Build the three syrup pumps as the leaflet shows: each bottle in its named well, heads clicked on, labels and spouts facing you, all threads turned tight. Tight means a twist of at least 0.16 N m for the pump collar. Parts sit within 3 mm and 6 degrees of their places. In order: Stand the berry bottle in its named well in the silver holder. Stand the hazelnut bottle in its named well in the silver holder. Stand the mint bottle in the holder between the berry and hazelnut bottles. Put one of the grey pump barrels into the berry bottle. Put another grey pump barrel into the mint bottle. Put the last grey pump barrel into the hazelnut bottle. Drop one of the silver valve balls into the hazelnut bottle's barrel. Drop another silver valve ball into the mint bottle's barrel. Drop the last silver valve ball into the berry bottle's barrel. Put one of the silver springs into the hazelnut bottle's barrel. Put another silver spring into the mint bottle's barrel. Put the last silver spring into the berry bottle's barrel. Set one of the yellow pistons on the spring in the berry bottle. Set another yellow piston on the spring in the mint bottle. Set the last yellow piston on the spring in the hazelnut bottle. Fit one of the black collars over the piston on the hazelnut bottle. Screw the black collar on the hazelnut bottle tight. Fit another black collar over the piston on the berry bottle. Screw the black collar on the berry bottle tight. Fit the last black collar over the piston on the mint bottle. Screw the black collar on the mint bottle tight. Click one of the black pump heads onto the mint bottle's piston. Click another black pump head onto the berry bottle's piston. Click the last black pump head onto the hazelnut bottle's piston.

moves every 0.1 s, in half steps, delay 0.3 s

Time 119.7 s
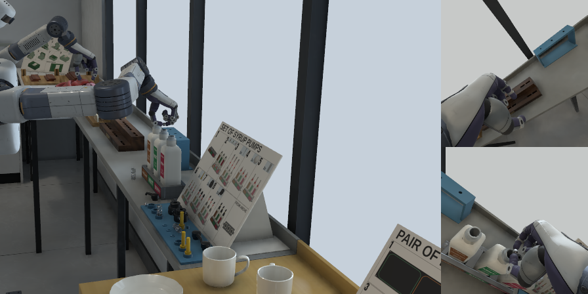C514 R455608744500600500593500538002t517534606i518558607m507544570r490541563l479540556e430568651 L366582846500600500407500463022t515479624i515427626m506457574r490460566l478461559e273576846

hold
hold
Ri500499500
Ri500499500
Rt500498500i500502500
Rt500495502i499505500
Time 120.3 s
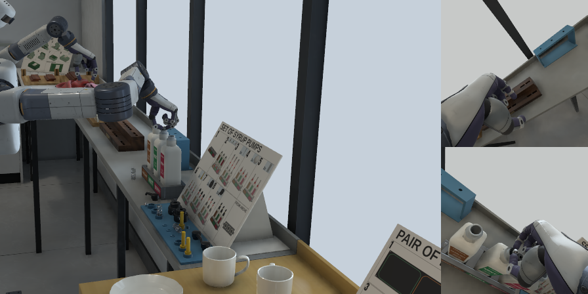C514 R456610743500600500593499538002t517534606i518558607m507544570r490541563l479540556e430569650 L366582846500600500407500463022t515479624i515427626m506457574r490460566l478461559e273576846

Rt500493501i499508500m500500501r500500501l500500501
Rt500497500m500500502r500500502l500500502
Rt500498499
Rm500500502r500500502
Rt501500500m500500502l500499501
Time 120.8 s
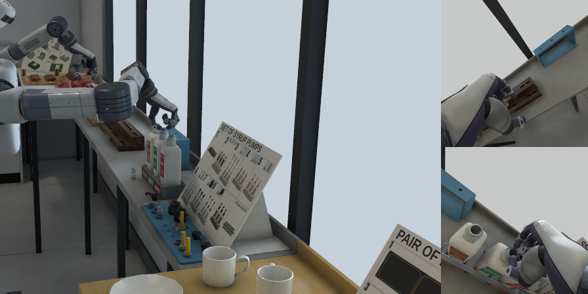C514 R456610743500600500593499538007t517530607i518561608m507544570r490541563l479540556e430569650 L366582846500600500407500463022t515479624i515427626m506457574r490460566l478461559e273576846

hold
Rt500501500
hold
hold
R500484500
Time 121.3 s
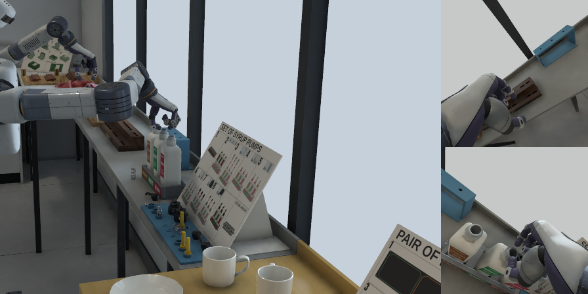C514 R456610743500600500593500538012t518528606i517566608m507543574r491541565l479539559e430569650 L366582846500600500407500463022t515479624i515427626m506457574r490460566l478461559e273576846

R500468500
R500458500
R500464500
R500478500
hold
hold
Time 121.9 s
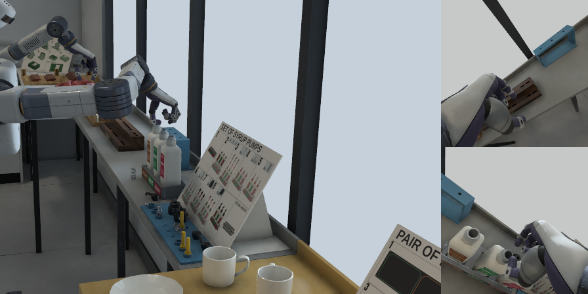C514 R456604743501600500593499538012t517528606i517566608m507543574r491541565l479539559e430567651 L366582846500600500407500463022t515479624i515427626m506457574r490460566l478461559e273576846

hold
B500498500
B500491500
B500480500
B500469500
B500460500
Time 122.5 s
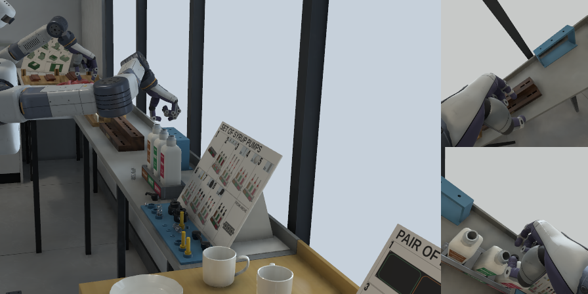C514 R456603743500600500593500538012t517528606i517566608m507543574r491541565l479539559e430566651 L366582846500600500407500463022t515479624i515427626m506457574r490460566l478461559e273576846

B499451501
B499445501
B500438501
B500434500
B499431500
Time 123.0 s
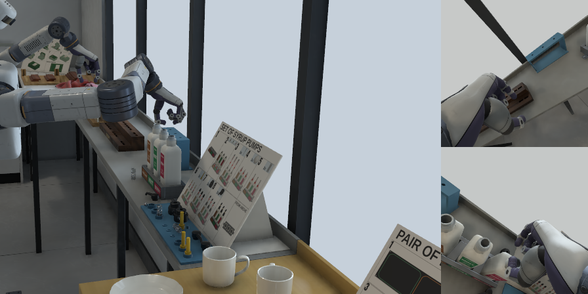C514 R462603728500600500593500538012t517528606i517566608m507543574r491541565l479539559e436566635 L372582830500600500407500463022t515479624i515427626m506457574r490460566l478461559e279576830

B499430501
B500430501
B500433501
B499435500
B499440500
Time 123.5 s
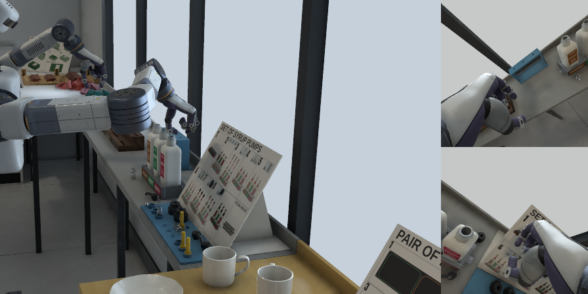C514 R475603696500600500592500538012t517528606i517566608m507543574r491541565l479539559e449566603 L385582797500600500407500462022t515479624i515427626m506457574r490460566l478461559e291576797

B500447500
B500455501
B499464501
B499474500
B500484500
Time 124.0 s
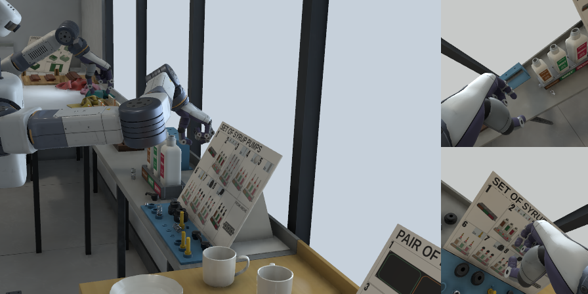C514 R486603667500600500592499538012t517528606i517566608m507543574r491541565l479539559e461566573 L396582769500600500407500462022t515479624i515427626m506457574r490460566l478461559e304576767

hold
hold
hold
hold
hold
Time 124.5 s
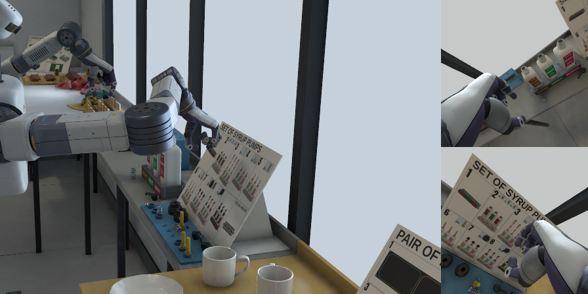C514 R491603654500600500592499538012t517528606i517566608m507543574r491541565l479539559e466566561 L401581755500600500407500462022t515479624i515427626m506457574r490460566l478461559e308576755

hold
hold
hold
hold
hold
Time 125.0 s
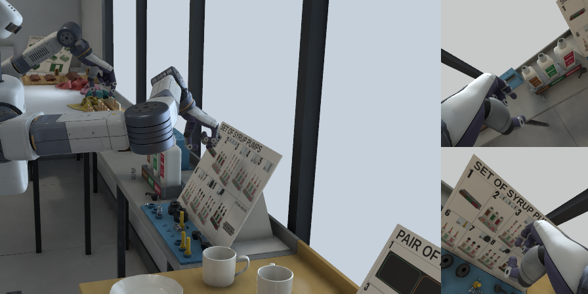C514 R491603654500600500592500538012t517528606i517566608m507543574r491541565l479539559e466566562 L401582756500600500407500462022t515479624i515427626m506457574r490460566l478461559e308576756

R498502501
R492510507500494500500
R480520517500488500500
R464536528500480500500
R450550540500472500500
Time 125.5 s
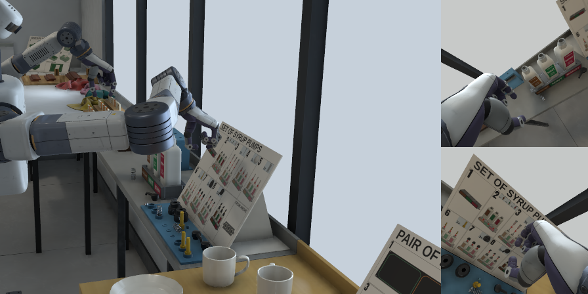C514 R491603654500600500592499538012t517528606i517566608m507543574r491541565l479539559e466566562 L401582756500600500407500462022t515479624i515427626m506457574r490460566l478461559e308576756

R438562550500464500500
R433568554500460500500
R429572557501460502500e504534532
R428570558501460502500
R427570556500458500500
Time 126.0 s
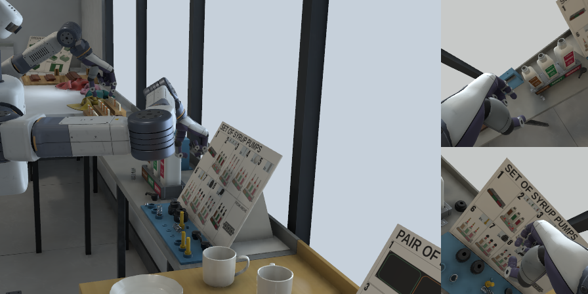C514 R483611660501600500585499552012t517528606i517566608m507543574r491541565l479539559e467571565 L401582756500600500407500462022t515479624i515427626m506457574r490460566l478461559e308576756

R429570555500458500500
R429572557500458500500
R431570556502460501500e495538545
R434566551502464501500
R444554542500470500500
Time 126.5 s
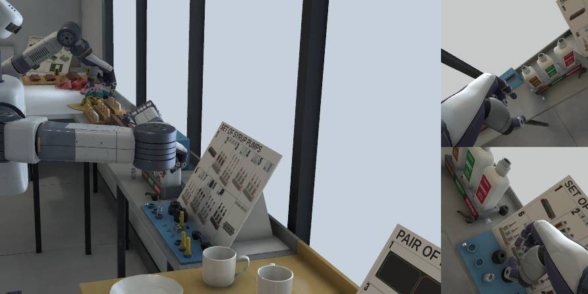C514 R464630676500600499559500580012t517528606i517566608m507543574r491541565l479539559e467581574 L401582756500600500407500462022t515479624i515427626m506457574r490460566l478461559e308576756

R461538531500478500500
R475524520502484499500
R488514510
hold
hold
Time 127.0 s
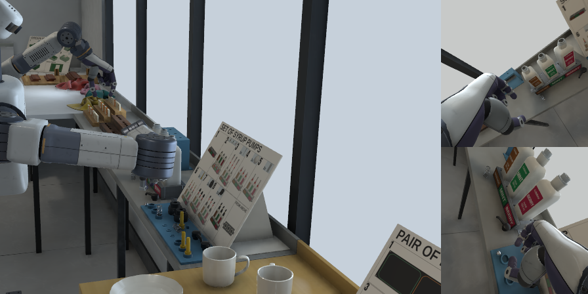C514 R450643687500600499536501593012t517528606i517566608m507543574r491541565l479539559e466589585 L401582756500600500407500462022t515479624i515427626m506457574r490460566l478461559e308576756

hold
R500512500
R499524498
R499538498498500501500
R502544499
R500544500
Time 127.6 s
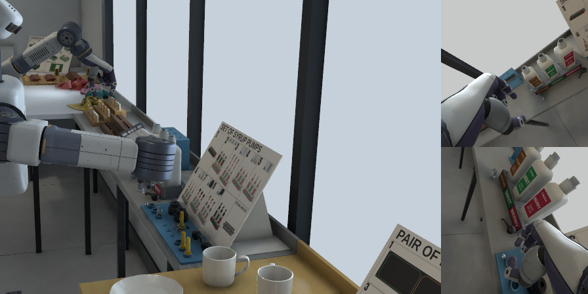C514 R448646689500600500531500595012t517528606i517566608m507543574r491541565l479539559e465590586 L401582756500600500407500462022t515479624i515427626m506457574r490460566l478461559e308576756

R500540500
R500530500e496514501
R500522500e498506501
R500512500
hold
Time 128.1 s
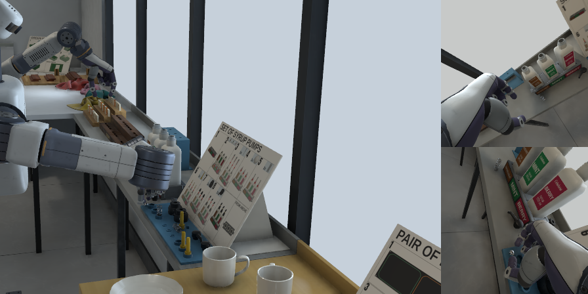C514 R448656688500600499531501595012t517528606i517566608m507543574r491541565l479539559e464596586 L401582756500600500407500462022t515479624i515427626m506457574r490460566l478461559e308576756

R500502500
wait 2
Rt500504500i500496500
hold
Rt500504500i500495500
Ri500496500
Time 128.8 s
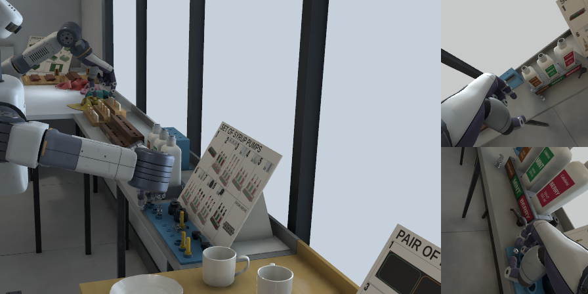C514 R448659688500600500531500595011t517528606i517566607m507543574r491541565l479539559e464597586 L401582756500600500407500462022t515479624i515427626m506457574r490460566l478461559e308576756

Ri500496500
Rt500498500i500496500
Rt500496500i500496500
Ri500496500
Ri500496500
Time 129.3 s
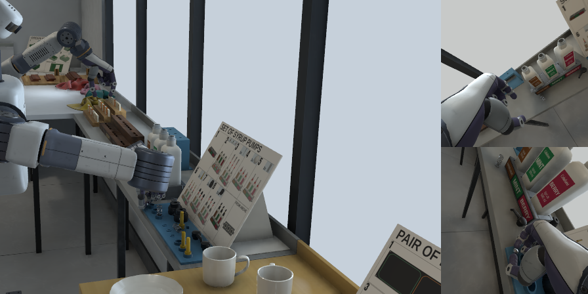C514 R448659688500600500531500595004t517533606i518560607m507543574r491541565l479539559e464597586 L401582756500600500407500462022t515479624i515427626m506457574r490460566l478461559e308576756

Ri500496500
Rt500502500i500499500
Rm500500498r499500499l500500499
Rt500502500m500500497r499500498l500500498
Rt500502500i500499500
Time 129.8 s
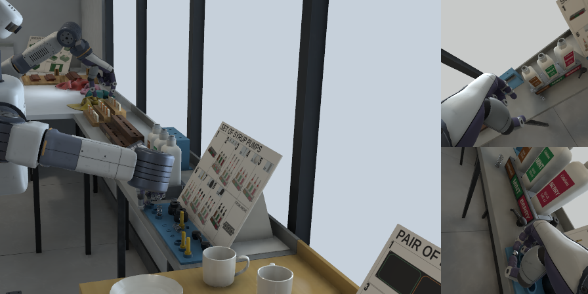C514 R448659689500600500531500595005t517530606i519556607m507543574r491541565l479539559e464597586 L401582756500600500407500462022t515479624i515427626m506457574r490460566l478461559e308576756

Rr500500498
Rm500500499l501501499
hold
hold
R500486500
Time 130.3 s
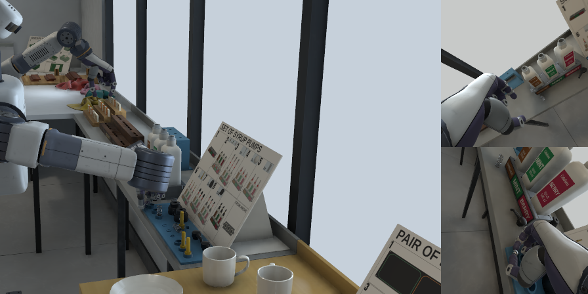C514 R448659688500600500531500595003t517532607i519556607m507544571r490540563l478539557e464597586 L401582756500600500407500462022t515479624i515427626m506457574r490460566l478461559e308576756

R500466500
R504436505
R505416509t500501499i500497499
R507398515500502500500e508438512
R508390520e505434517
R509388522e502432520
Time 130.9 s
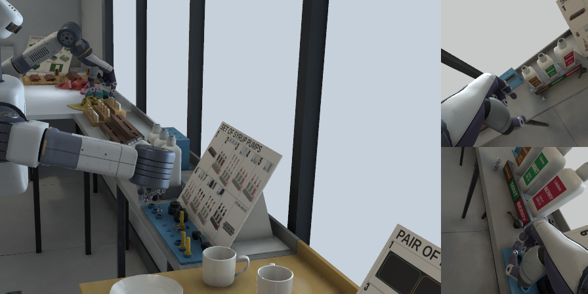C514 R448655688500600499531500595003t517533607i519556608m507544571r490540563l479540557e464594586 L401582756500600500407500462022t515479624i515427626m506457574r490460566l478461559e308576756

R511386522500502500500e501436518
R508388520e497438518
R511390524500502500500e494440521
R517400535500504500500
R524416551500506500500
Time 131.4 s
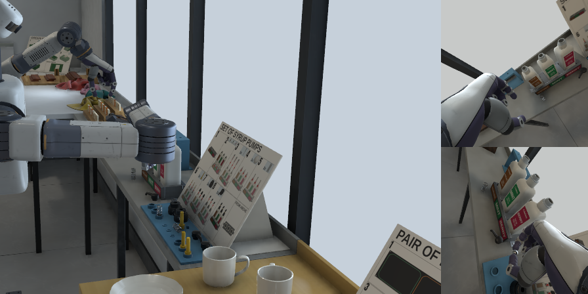C514 R450630692500600500532500595002t517533606i519556608m507544570r490540563l479540557e466579590 L401582756500600500407500462022t515479624i515427626m506457574r490460566l478461559e308575755

R533450574500508500500
R542480592500510500500
R546500597500512500500e462490587
R542504590500510500500e456476582
R530502566502508499500
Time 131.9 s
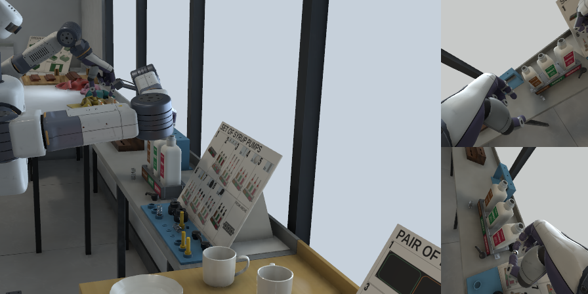C514 R455605703500600500536500593002t517533606i519556608m507544570r490540563l479540557e462567600 L401582756500600500407500462022t515479624i515427626m506457574r490460566l478461559e308576756

R522500544
R513500521
hold
hold
R500502500499502498500
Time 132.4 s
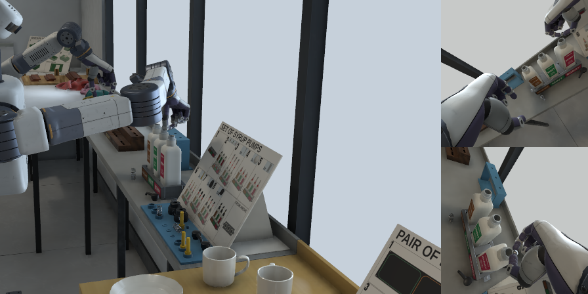C514 R463604722499600499542501591002t517533606i519556608m507544570r490540563l479540557e453564617 L401582756500600500407500462022t515479624i515427626m506457574r490460566l478461559e308576756

hold
R498500501
hold
R499506498
R499518498
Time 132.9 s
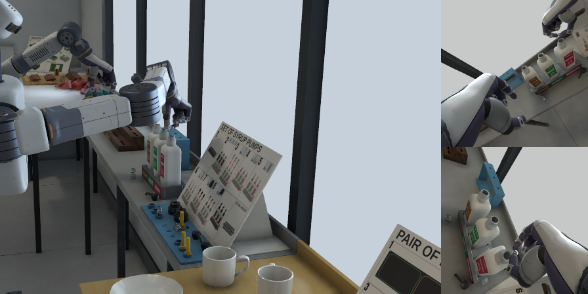C514 R464605723500600499543501590002t517533606i519556608m507544570r490540563l479540557e453564619 L401582756500600500407500462022t515479624i515427626m506457574r490460566l478461559e308576756

R498526499502500499500
R498526501
R500518500
R500510500
R500502500
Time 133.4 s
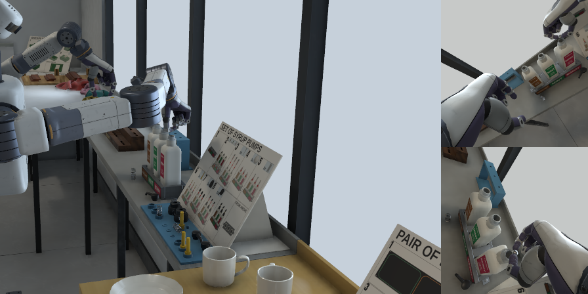C514 R464607723500600500543500590002t517533606i519556608m507544570r490540563l479540557e453566618 L401582756500600500407500462022t515479624i515427626m506457574r490460566l478461559e308576756

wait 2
Ri500499499
Rt501500500i500499500
Rt500498500i500502500
Rt500495500i500504500
Rt499493500i499510499m500500501r500500501l500500501
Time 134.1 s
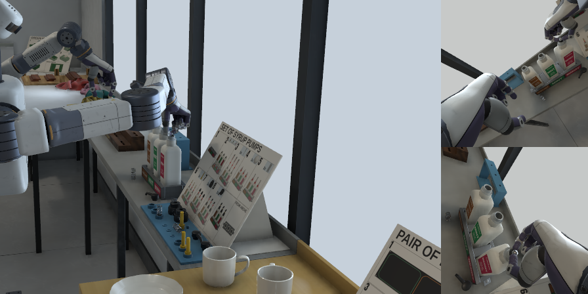C514 R464610723500600500543500590002t517533606i519556608m507544570r490540563l479540557e454567618 L401582756500600500407500462022t515479624i515427626m506457574r490460566l478461559e308576756

Rt500496500m500500502r500500502
Rt500501500i499505500m500500503l500500502
Rt500502500r500500502
hold
Rl500499501
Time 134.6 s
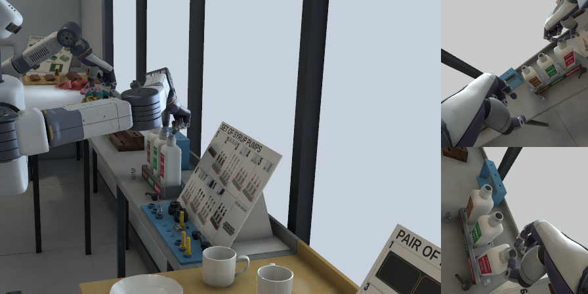C514 R464610723500600500543500590013t517526606i518565607m507543571r490540564l479540557e454567618 L401582756500600500407500462022t515479624i515427626m506457574r490460566l478461559e308576756

Rm499500501
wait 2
R502488491 L507514502500494500500t500499500i500502500
R504476478500502500500 L513530502500486500500t500493499i500508499m500500499r500499499l501500499
R507472446500506500500 L525556505500476500500t500498500i500502500m500499500r500499500l501500500
R509478414501510502500e538474419 L535574506500466500500t500492499i500508499m500500499r500500499l500500499
R513482392501514502500 L544594508500458500500t500499500i500501500m500500501r500500501l500501501
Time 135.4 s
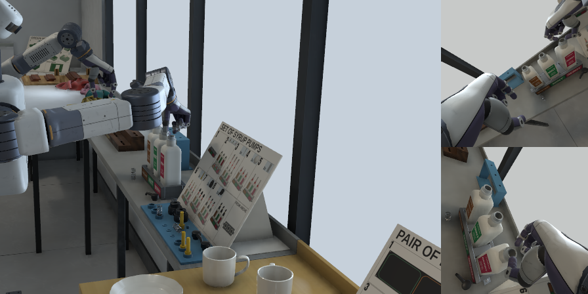C514 R464608722500600500543500590012t517528606i517566608m506543574r490540566l478539559e454567617 L402583756500600500408500460021t515479624i515428626m506457574r490460566l478460559e308576756

R515482383498516501500 L550602508500452500500t500496500i500506499m501500500r500501500l500501500
R513484383498516501500 L549606510502450499500t500502501i500498501m500500501r500500501l500500501
R513482383498514501500 L550606512502452499500
R513484383499514502500e515484391 L550606512500452500500
R514482381499514502500 L549606510500452500500i499499500
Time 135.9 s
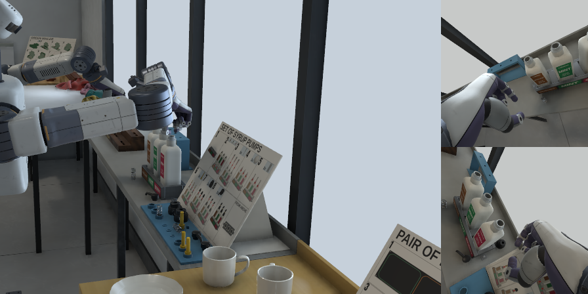C514 R467603699500600501553499585012t517528606i517566608m506543574r490540566l478539559e462562598 L411604758500600499426499432011t515472624i516435625m507457574r490460566l479461559e312575757

R514482381498516501500 L545598509502454499500
R514482381498516501500 L540586507502460499500
R513482383498516501500 L529560506502470499500
R513482383498514501500e481496391 L518538503500482500500e540498502
R512482381498514501500e473494391 L507518502
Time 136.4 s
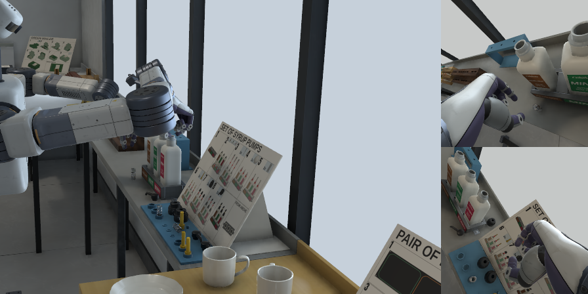C514 R470599671500600501563499578012t517528606i517566608m506543574r490540566l478539559e465559571 L423629761500600500458500409015t515474625i515432626m506457574r490460566l479461560e330576761

R511482379498516501500 L502504501500496500500
R513482383498516501500
R513482385499514502500
R513482385501514502500
R513482383500514500500
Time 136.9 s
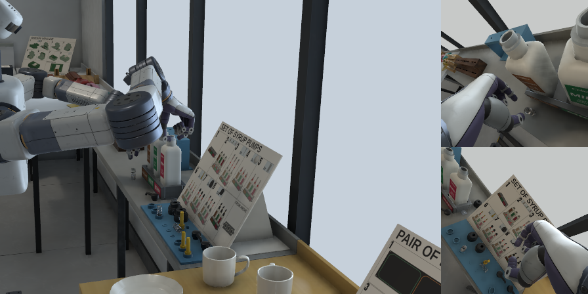C514 R473594642500600501573499569012t517528606i517566608m506543574r490540566l478539559e460558544 L426636761500600500469500405015t515474625i515432626m506457574r490460566l479461560e339576762

R512482381498516501500e436512407
R513482383498516501500
R513482385498516501500
R513482385498514501500
R515482383498514501500
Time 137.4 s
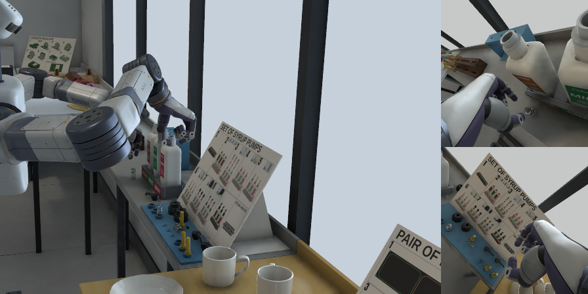C514 R476590613500600501581500559012t517528606i517566608m506543574r490540566l478539559e448563520 L426636761500600500469500405015t515474625i515432626m506457574r490460566l479461560e339576762

R515482383500514500500
R513482383500516500500
R513482385500516500500
R513484392498514501500
R512486402498512501500
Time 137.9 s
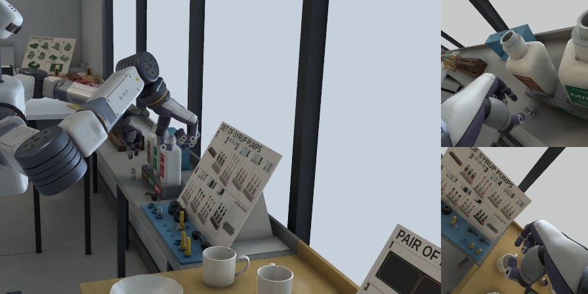C514 R479585584500600501587500549012t517528606i517566608m506543574r490540566l478539559e430569503 L426636761500600500469500405015t515474625i515432626m506457574r490460566l479461560e339577762

R507488427498510501500
R504492453
R502496479
R502500493500502500500
hold
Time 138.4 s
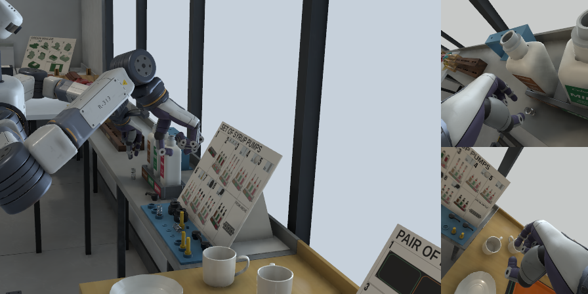C514 R482582561500600501592500539012t517528606i517566608m506543574r490540566l478539559e417575495 L426636761500600500469500405015t515474625i515432626m506457574r490460566l479461560e339577762

hold
hold
L500512500
L500526500500502500500
L500540500
L500546500
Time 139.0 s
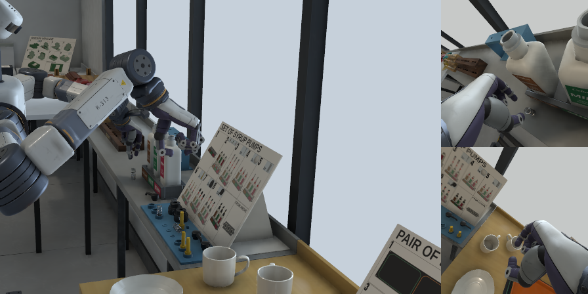C514 R482582559500600501593500538012t517528606i517566608m506543574r490540566l478539559e415576494 L426636761500600500469500405015t515474625i515432626m506457574r490460566l479461560e339577762

L500546500
L500542500
L500532500
L500522500
hold
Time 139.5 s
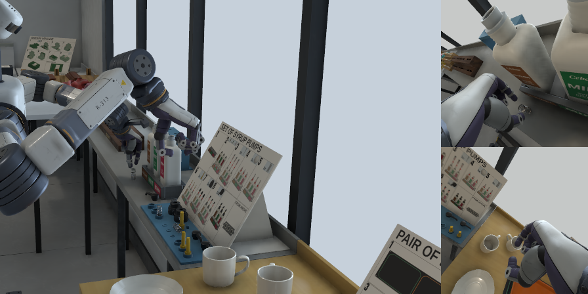C514 R482582559500600500593500538012t517528606i517566608m506543574r490540566l478539559e415576494 L426645762500600500469500405015t515474625i515432626m506457574r490460566l479461560e340579762

hold
L500500500
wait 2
Lt500494500i501507500
hold
Lt500494500i501507500
Lt500495500i500507500
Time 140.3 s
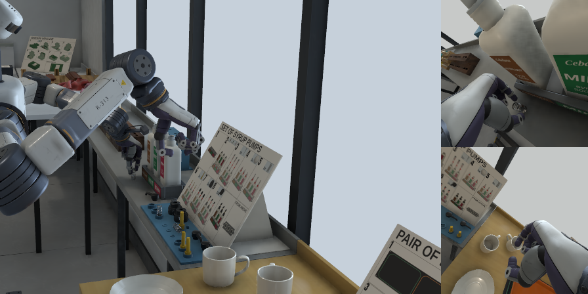C514 R482582559500600500593500538012t517528606i517566608m506543574r490540566l478539559e415576494 L426650761500600500469500405015t515474625i515432626m506457574r490460566l479461560e341581762

Lt500495500i500507500
Lt500498499i500504498
Lt501493497i502508496m500500498r500500498l500500499
Lt501487496i502512495m500500497r500500497l501500497
Lt501486496i502512496m500500497r500500497
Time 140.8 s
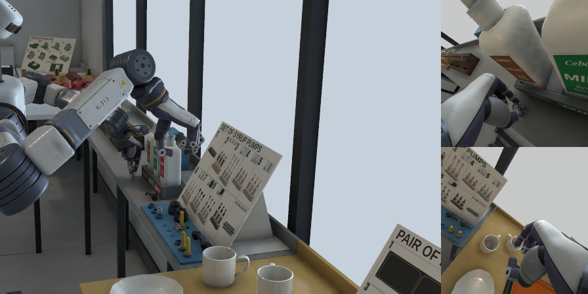C514 R482582559500600500593500538012t517528606i517566608m506543574r490540566l478539559e415576494 L426650761500600500469500405004t515468625i515440627m506457574r490460566l479461560e341581762

Lm500500497r500500497l501499497
Lm500500497r500500497
Lm500500497r500500497l500500498
Lm500500497r500500497l500500498
L500498500
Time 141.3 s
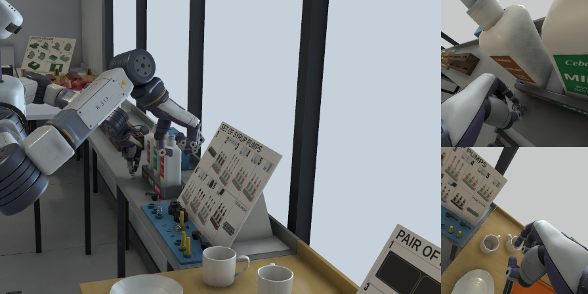C514 R482582559500600500593500538012t517528606i517566608m506543574r490540566l478539559e415576494 L426650761500600500469500405003t515467624i516441625m506456571r490460563l479460557e341581762

L500484500t502487496m500500497r500499497l500499498
L500464500
L502438501m500500497l500499498
L506416500500502500500e492474502
L508400500500504500500m500499498r499499499e496470499
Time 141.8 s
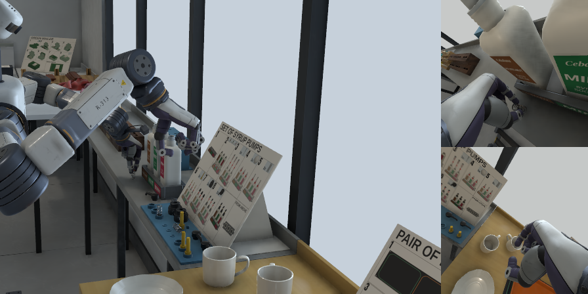C514 R482582559500600500593500538012t517528606i517566608m506543574r490540566l478539559e415576494 L426650761500600500469500405003t515467624i516441625m506456567r490460559l479460554e341580762

L511390501500506500500e499468498
L513388502501506502500e500470500
L515384502500506500500r500498499l500499499
L515384502500506500500
L515390502500508500500
